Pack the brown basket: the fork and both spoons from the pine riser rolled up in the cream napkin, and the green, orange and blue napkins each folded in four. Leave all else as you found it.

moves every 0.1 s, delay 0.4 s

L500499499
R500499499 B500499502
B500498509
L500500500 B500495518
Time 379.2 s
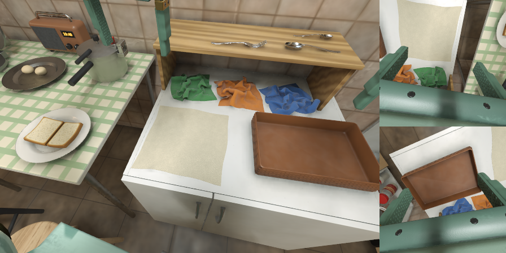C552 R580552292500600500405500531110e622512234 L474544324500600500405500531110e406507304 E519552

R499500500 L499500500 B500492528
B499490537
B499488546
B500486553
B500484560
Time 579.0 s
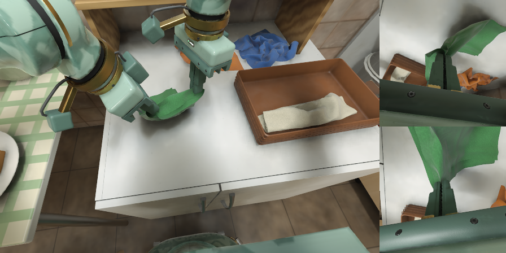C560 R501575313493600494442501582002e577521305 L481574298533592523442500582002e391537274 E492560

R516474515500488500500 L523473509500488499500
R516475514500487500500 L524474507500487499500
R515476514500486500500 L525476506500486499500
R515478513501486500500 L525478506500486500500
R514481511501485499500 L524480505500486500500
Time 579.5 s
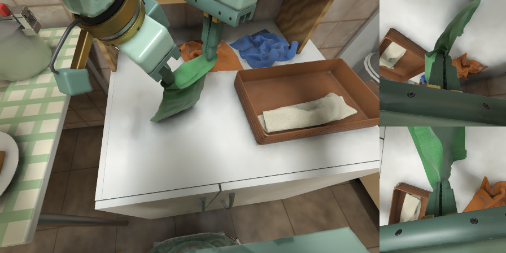C560 R508559322494600493429500570002e580511302 L491559304528592529429500570002e402522280 E492560

R513482510501485499500 L524482505500486500500
R512484509500485500500 L524484504500486500500
R512486509500485500500 L524485504500486500500
R512487508500486500500 L524486504500486500500
R512488507501486500500 L523487503500485499500
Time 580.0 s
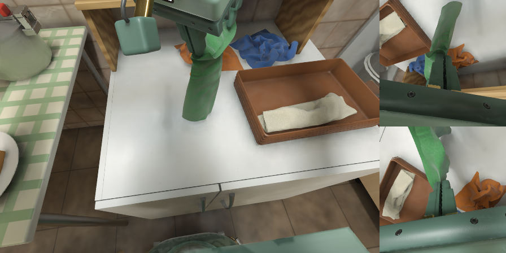C560 R516548329496600492413500550002e581504298 L504547307520592534413500549002e419506282 E492560

R512489506501485500500 L523488503501485499500
R512490506500485499500 L523490503501486500500
R511491506500486499500 L523491503501486500500
R510492505500487500500 L521492503501487500500
R508494503500489500500 L517493502501489500500
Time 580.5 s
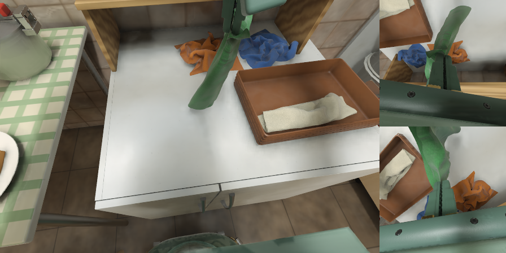C560 R522541333497600492403500525002e582499296 L516541310510592538403500524001e437495279 E492560

R506496502500492500500 L512495501501492500500
R502498501500496500500 L506497500501496499500
hold
hold
R500499499
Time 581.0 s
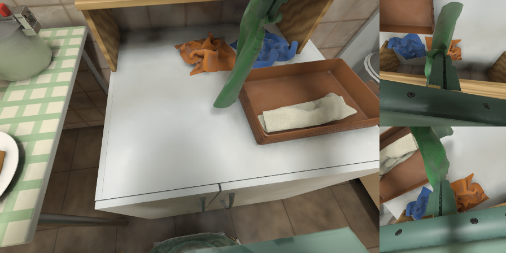C560 R527538336500600491400500502002e581496294 L527537312500592540400499501001e454490274 E492560

hold
hold
hold
hold
hold
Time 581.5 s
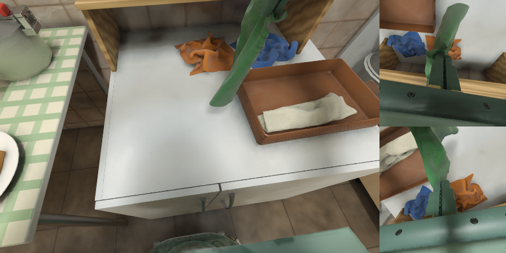C560 R527537336500600491400500500002e581496294 L528536312500591541400500499001e457489273 E492560

hold
hold
hold
hold
hold
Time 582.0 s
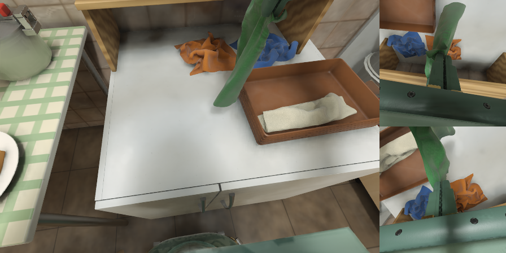C560 R527537336500600491400500500002e581496294 L528536312500591541400500499001e457489273 E492560

hold
hold
hold
hold
hold
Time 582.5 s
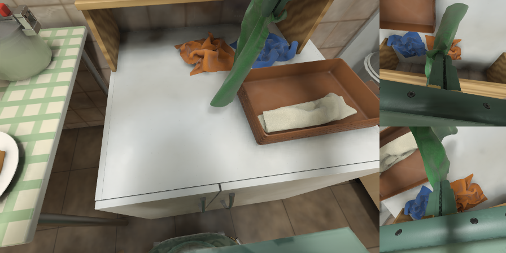C560 R527537336500600491400500500002e581496294 L528536312500591541400500499001e456489273 E492560

hold
hold
hold
hold
hold
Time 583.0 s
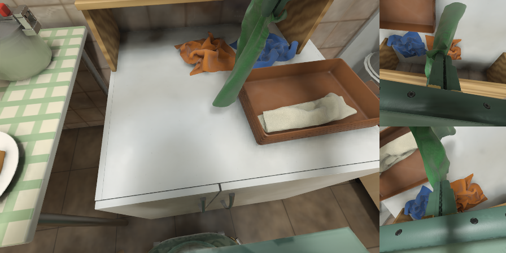C560 R527537336500600491400500500002e581496294 L528536312500591541400500499001e456489273 E492560

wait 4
B500497501
B499490503
B498481506
B498472508
B497465510
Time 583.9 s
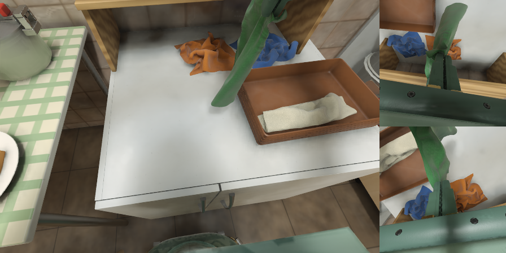C560 R527537336500600491400500500002e581496294 L528536312500591541400500499001e457489273 E492560

B497458512
B497452514
B496447516
B496444517
B496441518
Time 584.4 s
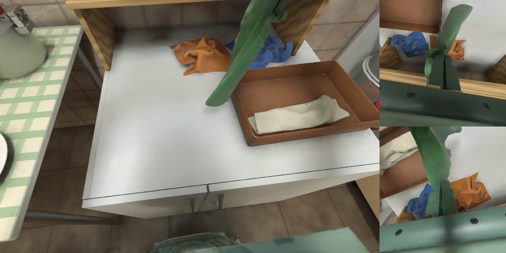C560 R527537336500600491400500500002e583496294 L528536312500591541400500499001e458489273 E492560

B496440518
B496441517
B496443516
B496447516
B496450515
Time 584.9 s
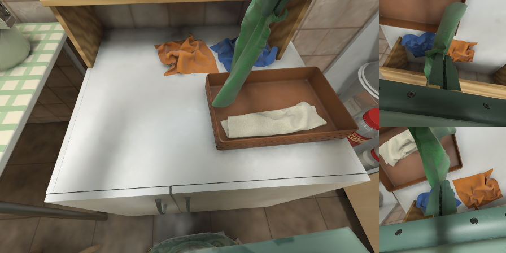C560 R527537336500600491400500500002e584496295 L528536312500591541400500499001e459489273 E492560

B497456513
B497462511
B497469509
B498478507
B499487504
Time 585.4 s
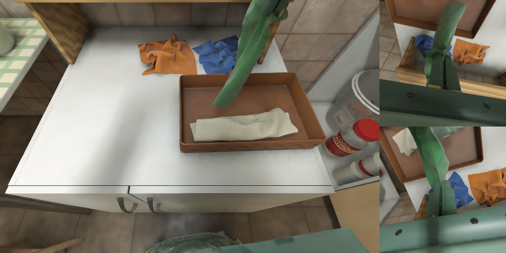C560 R527537336500600491400500500002e581496294 L528536312500591541400500499001e456489273 E492560

hold
hold
hold
hold
hold
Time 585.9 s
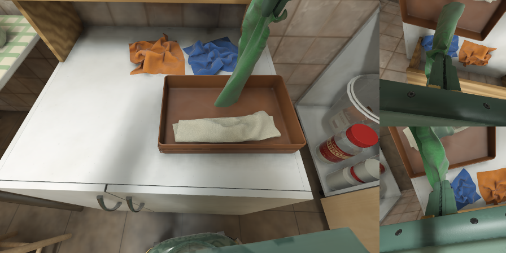C560 R527537336500600491400500500002e581496294 L528537312500591541400500499001e456489273 E492560

hold
hold
hold
hold
hold
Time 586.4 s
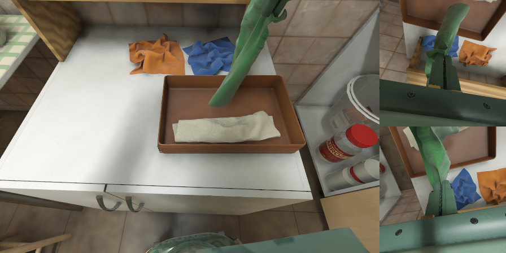C560 R527537336500600491400500500002e581496294 L528536312500591541400500499001e456489273 E492560

hold
hold
hold
hold
hold
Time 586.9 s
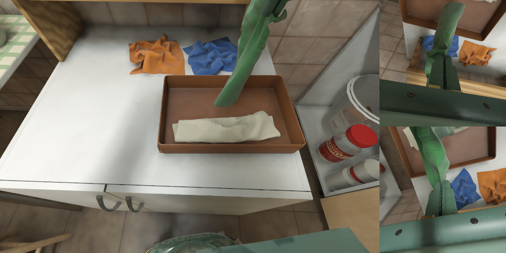C560 R527537336500600491400500500002e581496294 L528536312500591541400500499001e457489273 E492560

hold
hold
hold
hold
hold
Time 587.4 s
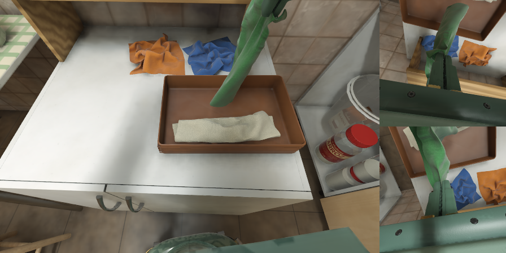C560 R527537336500600491400500500002e581496294 L528536312500591541400500499001e457489273 E492560

hold
hold
hold
hold
hold
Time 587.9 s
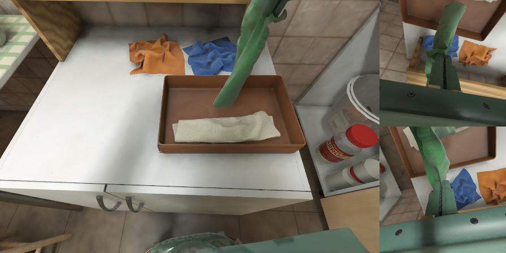C560 R527537336500600491400500500002e581496294 L528536312500591541400500499001e457489273 E492560

hold
hold
hold
hold
hold
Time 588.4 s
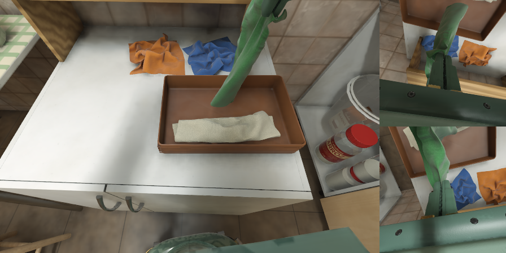C560 R527537336500600491400500500002e581496294 L528536312500591541400500499001e457489273 E492560

hold
hold
hold
R505501496 L505501496
R510504492 L510504492
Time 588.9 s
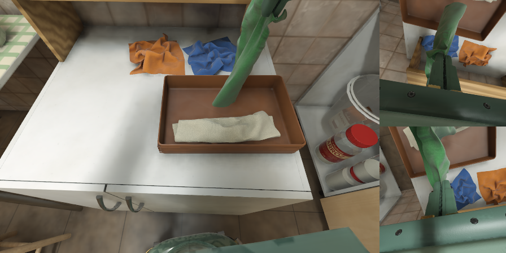C560 R527537336500600491400500500002e581496294 L528536312500591541400500499001e457489273 E492560

R513507490 L513507489
R514510489500499500500 L514510489
R512514488 L512513489
R510516489 L511516489
R507518492 L507518492
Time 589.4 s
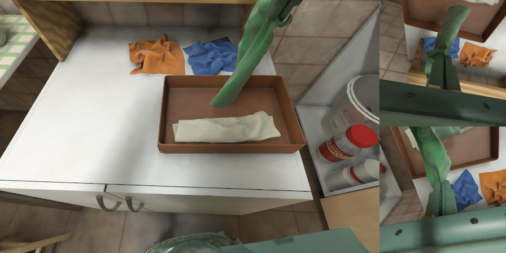C560 R530538335500600491400500500002e584496293 L530537310500591540400500499001e458489272 E492560

R502518495 L502519495
R495517499 L495518500
R488516503 L488516503
R484514505 L484514504
R482512505 L482513505
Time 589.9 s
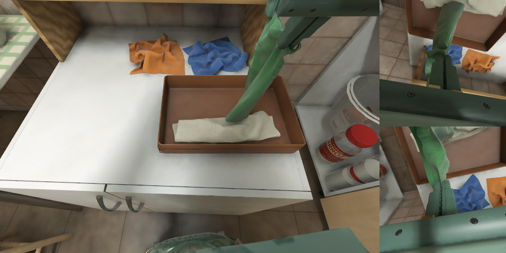C560 R535547330500600491400500499002e593501292 L536546305500591541400500499001e463491272 E492560

R482511505 L482512504
R482512505 L482511505
R482511504 L482511504
R482510504 L481510504
R481509504 L481510504
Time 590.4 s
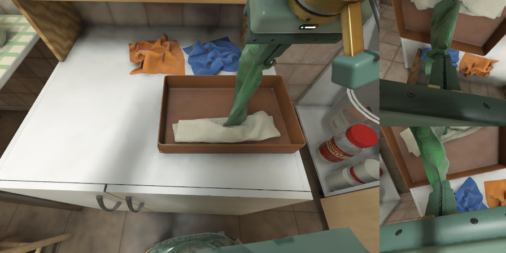C560 R530554332501600491400500499002e590505296 L530554307500591541400500499001e458494276 E492560

R481509504 L481509504
R480508504 L480508504
R481507504 L480507503
R483505503 L483506502
R487504502 L488504502
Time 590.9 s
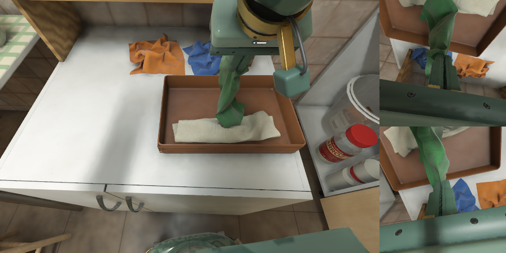C560 R519561334500600491400500499002e581508300 L519560310500591541400500499001e449495279 E492560

R493501501 L493501501
hold
L500499499
hold
hold
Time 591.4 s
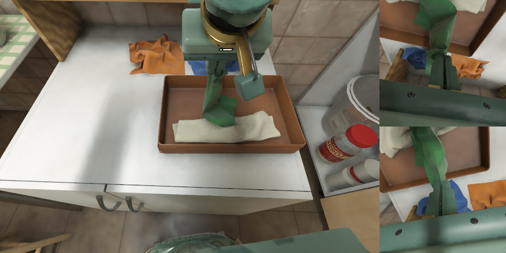C560 R510564336500600491400500499002e573510303 L510563312500591541400500499001e440497280 E492560

hold
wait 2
R494502500 L494501500
R487504500 L487504500
R481506500 L481507500
R479508500 L479508500
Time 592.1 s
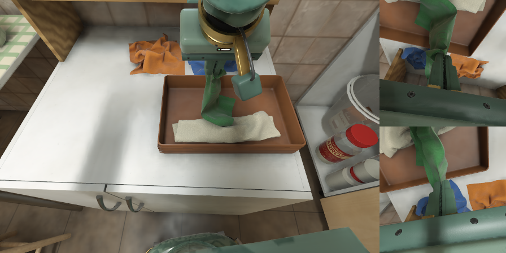C560 R510564336500600491400500499002e572510303 L510563311500591541400500499001e439497280 E492560

R479510500 L479509499
R479510500 L479510500
R480511500 L479511500
R480511501 L480512500
R481512501 L481513499
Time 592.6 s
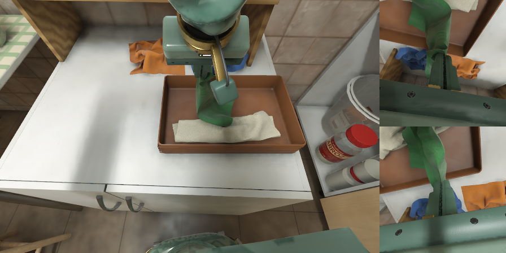C560 R504566336500600491400500499002e566512305 L504566312500591541400500499001e433498281 E492560

R481513500501500500500 L481513499
R482515500 L482514499e483513502
R483516499 L483515499e484513502
R484516499 L484517500
R485516499 L485516499
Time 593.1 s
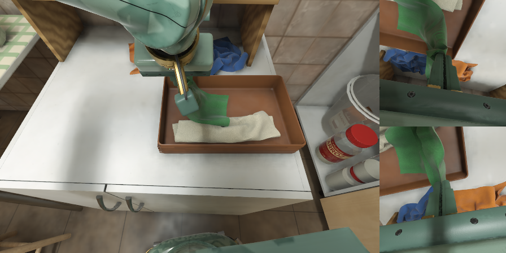C560 R492573337500600491400500499002e556516306 L493572312500591541400500499001e423501281 E492560

R487513500 L488514499
R491511499 L491511499
R495506499 L495506499
L498502499
hold
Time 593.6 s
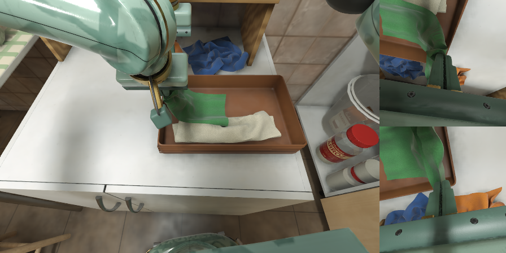C560 R483581336500600491400500500002e547521306 L484580312500591541400500499001e415507280 E492560

hold
hold
hold
R507500499 L507499498
R514500498 L514500498
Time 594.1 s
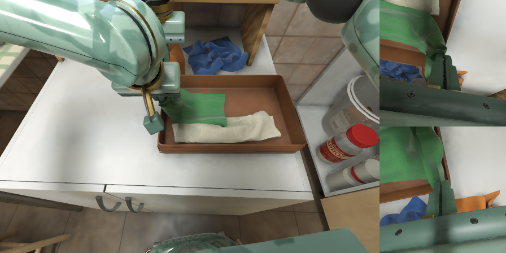C560 R481584336500600491400500500002e544523306 L481583312500591541400500499001e412509281 E492560

R521501497 L520501498
R523502496 L523502497
R524504496 L524503496
R524505496 L525504496
R524507496 L524506497
R523509496 L523508497
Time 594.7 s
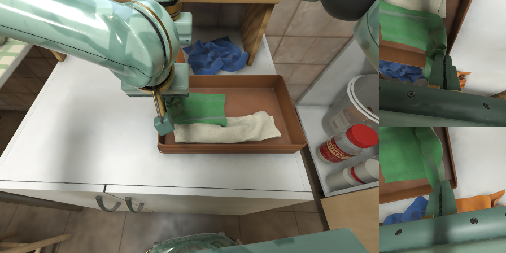C560 R486585336500600492400500500002e550523307 L486584311500591541400500499001e417509282 E492560

R522511497 L522509497
R522513497 L521510497
R520513497 L519510497
R518512496 L518510497
R516511496 L517509497
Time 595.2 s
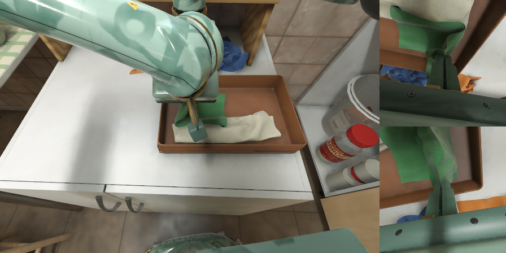C560 R498588334500600492400500500002e563524308 L498587310500591541400500499001e431510286 E492560

R515512497 L516510498
R515513498 L514511498
R514514498 L513511498
R510513498 L510510498
R508512498 L508509498
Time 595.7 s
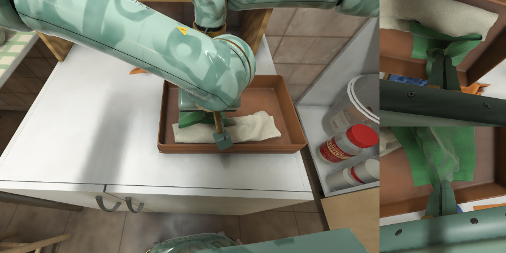C560 R508595333500600492400500500002e573527307 L509592309500591541400500499001e442514288 E492560

R505511499 L506509499
R504512499 L505510498
R502511499 L502509499
R500509499 L499508499
R498508499 L497508499
